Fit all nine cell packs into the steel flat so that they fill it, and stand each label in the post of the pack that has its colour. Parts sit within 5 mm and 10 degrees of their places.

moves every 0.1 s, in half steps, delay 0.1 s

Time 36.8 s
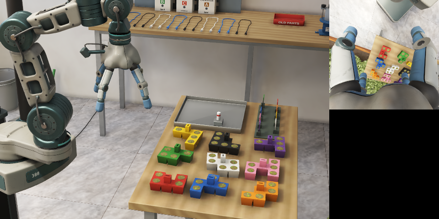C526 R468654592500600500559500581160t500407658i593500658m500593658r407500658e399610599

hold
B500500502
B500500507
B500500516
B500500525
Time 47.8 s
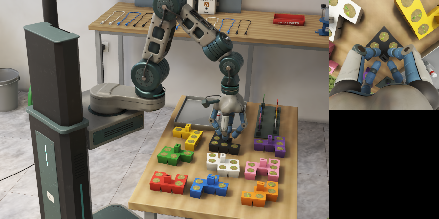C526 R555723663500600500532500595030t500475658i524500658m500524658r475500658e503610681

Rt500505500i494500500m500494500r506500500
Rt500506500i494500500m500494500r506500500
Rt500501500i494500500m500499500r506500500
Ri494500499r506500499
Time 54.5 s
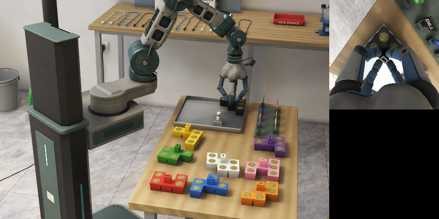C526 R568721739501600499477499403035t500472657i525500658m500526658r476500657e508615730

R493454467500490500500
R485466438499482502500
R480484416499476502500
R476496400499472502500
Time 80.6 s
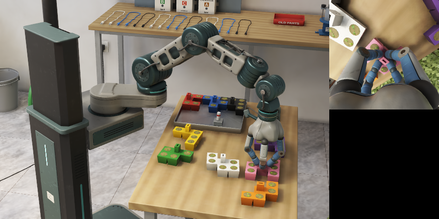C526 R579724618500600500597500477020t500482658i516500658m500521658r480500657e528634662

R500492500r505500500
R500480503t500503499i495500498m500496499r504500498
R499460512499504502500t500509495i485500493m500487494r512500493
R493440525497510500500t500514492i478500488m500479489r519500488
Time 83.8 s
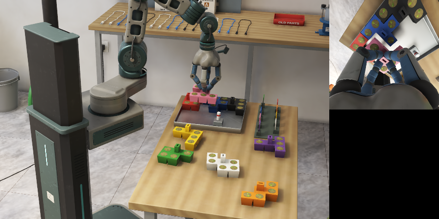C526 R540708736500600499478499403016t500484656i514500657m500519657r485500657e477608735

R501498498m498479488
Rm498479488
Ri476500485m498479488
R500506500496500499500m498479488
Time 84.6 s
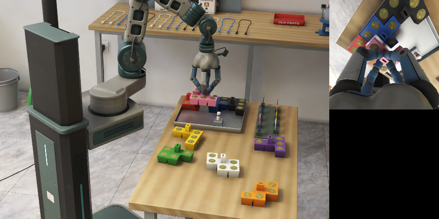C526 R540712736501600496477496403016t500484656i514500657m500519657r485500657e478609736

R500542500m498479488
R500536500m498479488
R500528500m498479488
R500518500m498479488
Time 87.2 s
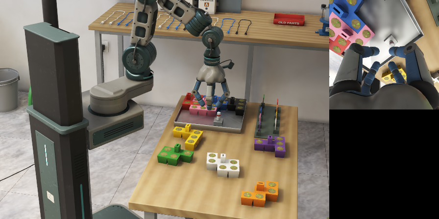C526 R543713701500600496481497402040t500471657i530500657m500529657r471500657e487609723

R507500387502496501500
R507500387
R507500384500498500500
R504502384500496500500
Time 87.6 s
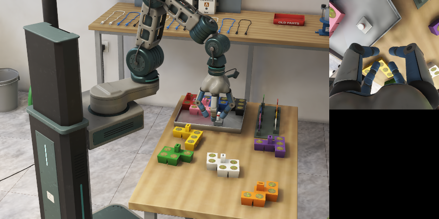C526 R545713677500600498483498401040t500471657i530500657m500529657r471500657e495610711

R506506385500496500500
R506510385501496498500
R506510385
R503512386500498500500
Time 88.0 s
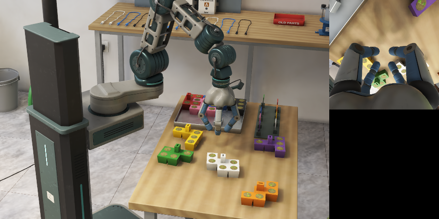C526 R546715653500600499486499401040t500471657i530500657m500529657r471500657e503613695

R503512388500496500500
R503512398
R501508414500498500500
R500506444
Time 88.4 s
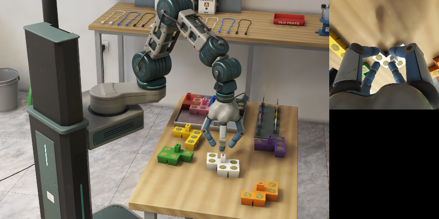C526 R547717633500600500488500401040t500471657i530500657m500529657r471500657e508616682

R502504471
R502500491
hold
R500500500
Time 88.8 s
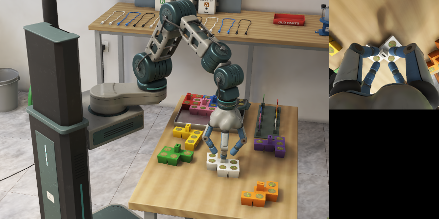C526 R547718625500600500489500401040t500471657i530500657m500529657r471500657e509618676

hold
R500500500
R500508500t500503500i496500500m500496500r504500500
R499522502501500498500
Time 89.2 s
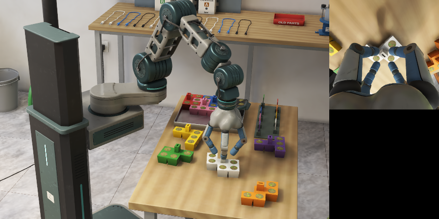C526 R547718625500600500489500401040t500471657i530500657m500529657r471500657e509618676

R499532502t500503500i495500500m500496500r504500500
R500530500t500503500i495500500m500496500r504500500
R500520500t500503500i495500500m500496500r504500500
Rt500503500i495500500m500496500r504500500
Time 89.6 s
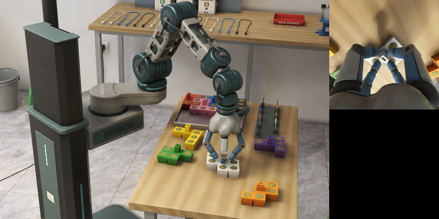C526 R547723625500600500489500401031t500474657i524500657m500525657r475500657e510620674

Rt500503500i495500500m500496500r504500500
Rt500503500i495500500m500496500r504500500
Rt500503500i495500500m500496500r504500500
Rt500503501i495500500m500496500r504500500
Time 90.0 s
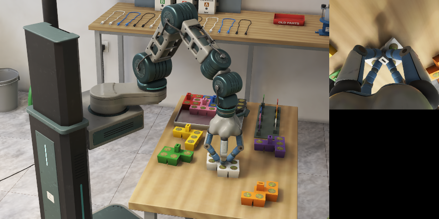C526 R547724625500600500489500401023t500478657i519500657m500520657r480500657e511620673

Rt500503500i495500500m500496500r504500500
Rt500499500i500500499m500501500r504500500
Rt500503498i495500497m500495497r504500498
Rt500509496i486500493m500486493r512500493
R500494500t500511495i483500491m500483491r515500491
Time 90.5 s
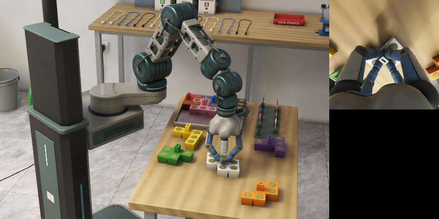C526 R547724625500600500489500401020t500480657i516500657m500518657r484500658e511620673

R502480501500498500500m500484492
R501460508500492500500
R502440520500482500500
R506426538500468500500i484500491m500484492r515500492
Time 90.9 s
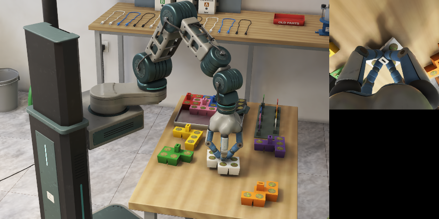C526 R547719626500600500493500400017t500481657i514500657m500517657r485500657e508618677

R511426554500452500500t500511494i481500489m500482490r517500490
R514444567500440500500t500513494i479500488m500480489r519500489
R515470572499434502500t500513493i478500487m500479488r520500488
R513490574500432503500
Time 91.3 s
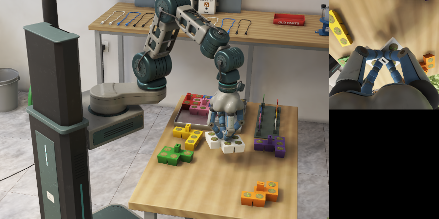C526 R549706636501600500523500403016t500482656i514500657m500517657r485500657e505613686

R514498577502432501500t500513494
R513500574502432501500
R513500574500432500500
R515502575500432500500e494496543
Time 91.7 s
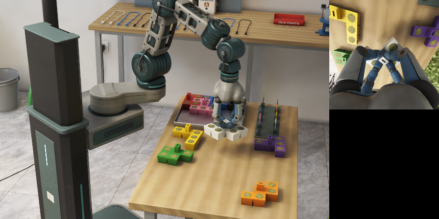C526 R552705651500600500567500425016t500482656i514500657m500517657r485500656e502611695

R513502574500434500500
R512502575502434501500
R513502574502432501500
R515502572500432500500
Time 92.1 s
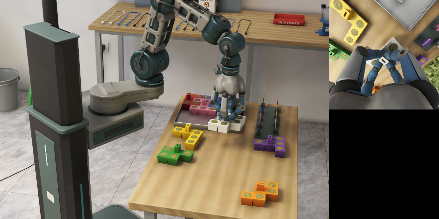C526 R555706667500600500594500466016t500482656i514500657m500517657r485500656e501610704

R515502575500434500500
R513502574500434500500
R513502574500432500500
R512502575501432498500
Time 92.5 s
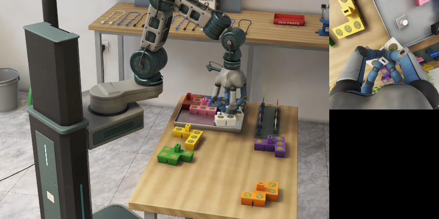C526 R558706683500600500599500514016t500482656i514500657m500517657r485500656e499610710

R513502574503432500500
R513504574502434501500
R515504575500434500500
R514502577500432500500
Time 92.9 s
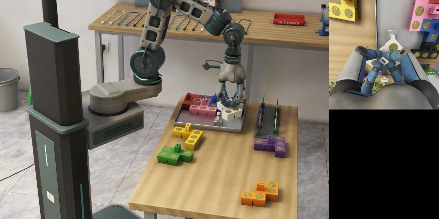C526 R560707698500600500580500560016t500482656i514500657m500517657r485500656e498609715

R513502574500432500500
R513502568501438498500
R512500563501444498500
R507498546500458500500
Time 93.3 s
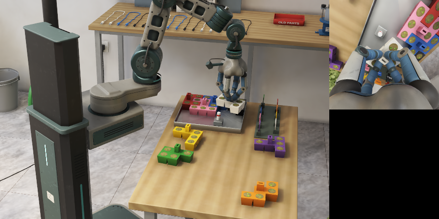C526 R563708714500600500543500590016t500482656i514500657m500517657r485500656e499610719

R505500526500476500500
R503500510501490498500
R500500503501496498500
hold
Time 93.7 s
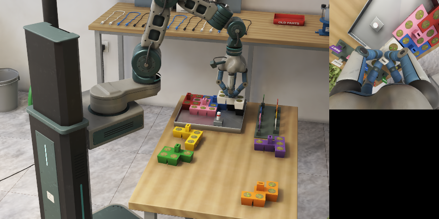C526 R564708721500600500523500597016t500482656i514500657m500517657r485500656e500610721

hold
hold
R500510500500502503500
R502524501502502504500
R502538501
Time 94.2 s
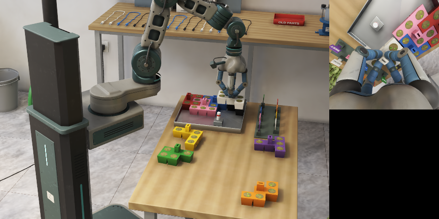C526 R564709721499600500523500597016t500482656i514500657m500517657r485500656e502611721

R500546500
R500546500500500500500
R500542500
R500534500
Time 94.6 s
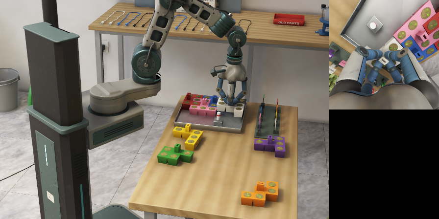C526 R565719721498600501523500597016t500482656i514500657m500517657r485500656e507613720

R500524500
R500514500
R498506499
hold
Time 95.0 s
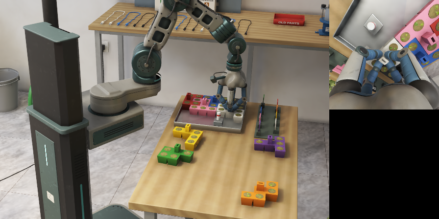C526 R565723721498600501523500597016t500482656i514500657m500517657r485500656e509613720

R500500500
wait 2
Rt500506497i489500494m500489494r511500494
R499498502t500501500i501500500m500501500r500500501
R499496502t500498500i502500500m500502500r498500500
R500492500t500496500i504500500m500504500r496500500
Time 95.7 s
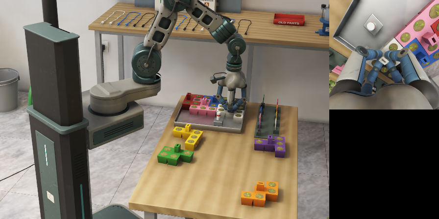C526 R565723721498600501523499597018t500481657i515500657m500518657r484500657e509613720

R501484498t500490500i513500500m500510500r488500500
R501474496t500489500i513500500m500510500r488500500
R507460485t500495500
R515452468i504500500
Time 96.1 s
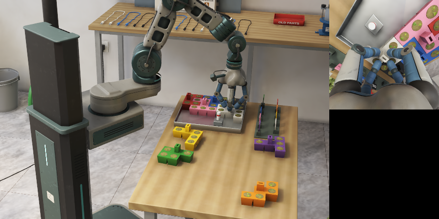C526 R565720721498600501523499597035t500472657i525500657m500526657r475500657e507613720

R524464443500498500500
R533484422
R540496407500498500500t500500501
R542500401500498500500
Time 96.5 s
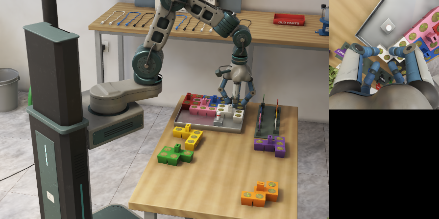C526 R569713710499600501522499597039t500471657i529500657m500529657r471500657e508612715

R543500399498496499500
R543502399
R543502399498498499500
R542502401
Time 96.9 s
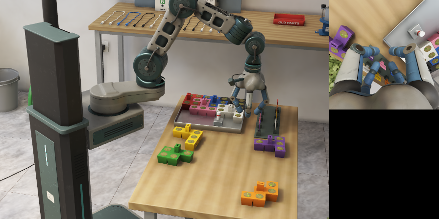C526 R578713689498600501520500598040t500471658i529500657m500529657r470500657e517615704

R543508402500498497500
R542516404500498497500
R538520413
R530518429498498499500
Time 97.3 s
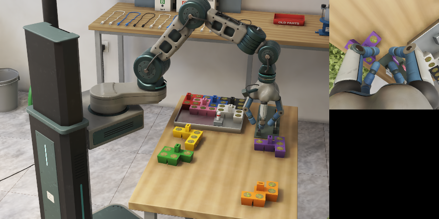C526 R588715668499600501519500598040t500471658i529500657m500529657r470500657e526622691

R519512456
R510508477
hold
hold
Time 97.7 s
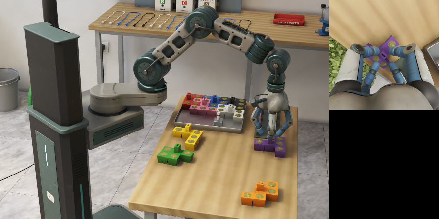C526 R592718658499600500518500598040t500471658i529500657m500529657r470500657e530626683

R500500500
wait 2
R500514500t500506500i495500500m500496500r504500500
R500530500500500497500
R500534500t500506500i495500500m500496500r504500500
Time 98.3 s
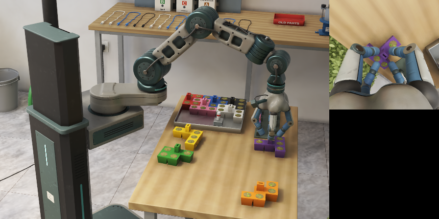C526 R592720657500600500518500598035t500474658i527500657m500528657r472500657e531627683

R500524500t500506500i495500500m500496500r504500500
R500512500t500506500i495500500m500496500r504500500
Rt500506499i495500500m500496500r504500500
R500500500t500506499i495500500m500496500r504500500
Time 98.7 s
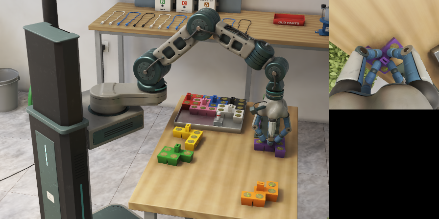C526 R592724657501600500518500598024t500481658i522500657m500524657r476500657e532628683

Rt500505500i495500500m500496500r504500500
Rt500499500i495500500m500501500r504500500
Rt500499500i495500500r504500500
Ri500500499r504500500
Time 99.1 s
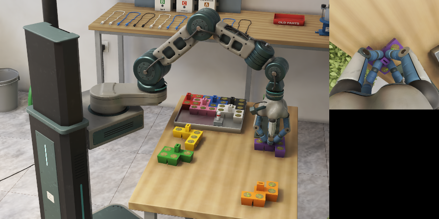C526 R592724657501600500518500598019t500484658i517500658m500522658r481500657e532628683

Rr504500501
Rt500503499i495500498m500496499r503500499
R499498502t500507497i489500496m500490496r508500496
R499488502t500508496i486500494m500488495r510500494
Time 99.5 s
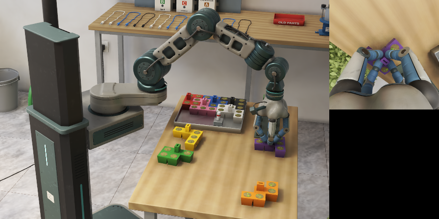C526 R592724657501600500518500598019t500484658i516500657m500522657r484500658e532628683

R496470505500506500500t500509496i485500493m500486494r513500493
R488446516500520500500t500510495i484500492m500485493r515500492e479480524
R479428530500536500500
R468422544500552500500t500511494i482500490m500483491r517500490
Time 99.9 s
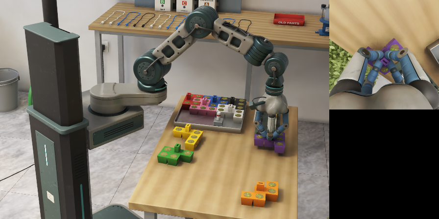C526 R591719659501600500524500597017t500485657i514500657m500521657r484500657e529626685

R462430549502562501500t500512493i480500488m500481490r519500489
R457456552502568501500t500513492i477500486m500478488r521500487
R455480554502570501500t500513493r520500488
R455494554500570503500
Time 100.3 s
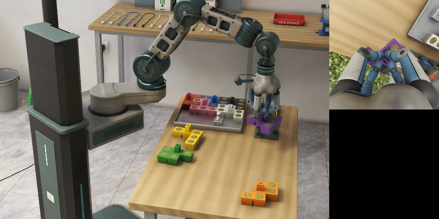C526 R584705668501600500562499579016t500486656i514500657m500521657r485500657e519618695

R455498551499570502500m499479489
R455500551500570500500
R454502553502570501500
R453502550502570501500
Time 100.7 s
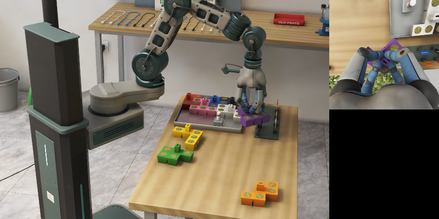C526 R574704679501600499592500538016t500486656i514500657m500521657r485500657e511614704

R453502550502570501500
R452502549500570500500m499479488
R450504547499570502500m499479488
R450504547499570502500m499479488
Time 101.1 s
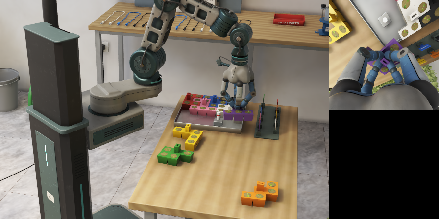C526 R563705691501600499598499482016t500486656i514500657m500521657r485500657e499610715

R450504547502570501500m499479489
R449502546502570501500m498479489
R450502545500570500500m498479489
R450504545500570500500m498479489
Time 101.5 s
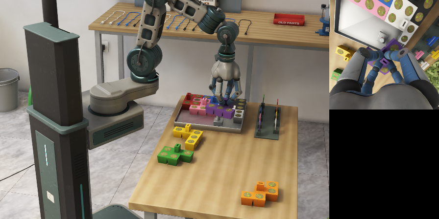C526 R552706701500600500577500436016t500486656i514500657m500521657r485500657e489609722

R447504545500570500500i477500486m498479489
R446504544502570501500m498479489
R447502542502568501500m498479489
R445502541500568500500m498479489
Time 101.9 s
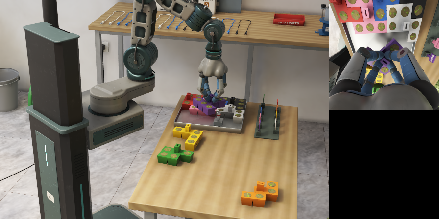C526 R541707710500600500536500407016t500486656i514500657m500521657r485500657e478608729

R446502539500568500500t499512494m498479489
R449502536500564500500m498479489
R458502531500554503500m498479488
R471500521500536503500i476500485m498479488
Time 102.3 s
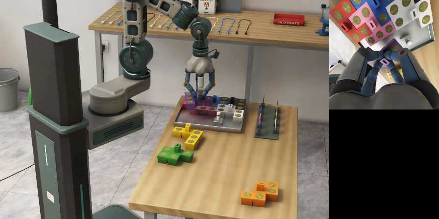C526 R530708718500600500490500400016t500485657i514500657m500521657r485500657e468608734

R484500511502520501500m497479488
Rm497479489r519500489
Rm497479489
Rm497479489
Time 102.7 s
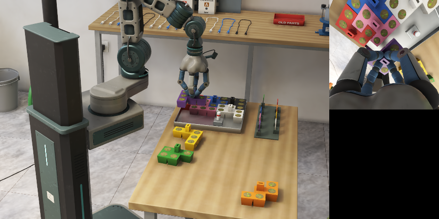C526 R527708720500600500477500403016t500485657i514500657m500521657r485500657e466608735

Rt499512493m497479488
Rt499512493m497479488
R502506501t499512494m497479489
R502516504497500500500t499512494m497479489
R501530506t499512494m497479489
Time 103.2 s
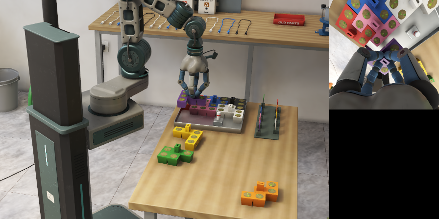C526 R527709720500600500477500403016t500485656i514500657m500521657r485500657e467608734

R499544504t499512494m497479489
R502548501t499512494m497479489e534502501
R500546500t499512494m496479489e533504503
R499538502t499512494m496479489e524506501
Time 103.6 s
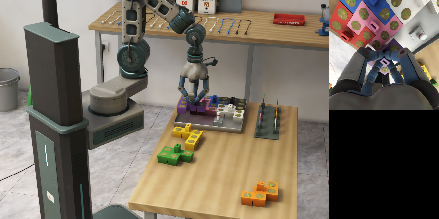C526 R528718721499600499477499403016t500485657i514500657m500521657r485500657e474608734

R500528500t499512494m496479489e518506499
R500518500t499512494m496479489e513504500
R500510500t499512494m496479489e507504501
Rt499510495i479500488m496482491r516500491
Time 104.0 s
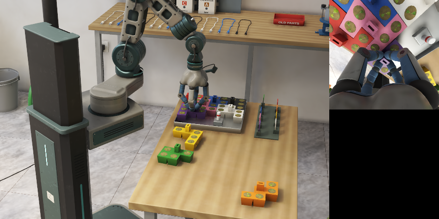C526 R527723721499600499477499403016t500485657i514500657m500521657r485500657e476609734

R500502500t499508497i483500490m496485493r513500493
R500500500t499508497m496485493
Rt499508496m496485493
Rt499508496m496485493
Rt499506497i487500493m497489495r511500495
Rt500502499i495500498m499496498r504500498
R500498500t500499500i501500500m500501500r499500500
R500496500t500497500i503500500m500503500r497500500
